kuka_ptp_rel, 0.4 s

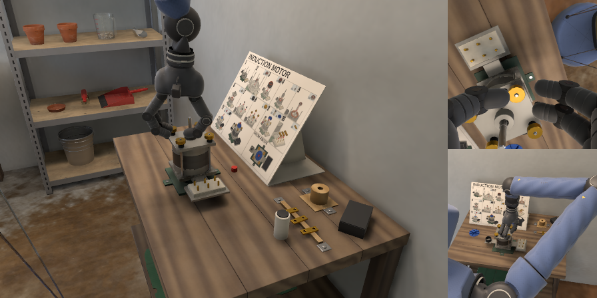R joints 122 32 -115 121 -68 25 18, 620 -103 163, -9 5 -99, -93 36 10, 28, tips 0 -27 159, 15 24 160, -15 23 160. Torso joints 626. Base. Camera 481 -881 542, 28 84 -47, 95 -31 0

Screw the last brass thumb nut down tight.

PTP_REL {A1 -0.64, A2 -1.92, A3 -0.77, A4 0.98, A5 0.46, A6 -5.37, A7 -10.40}
GRIP(26.5)
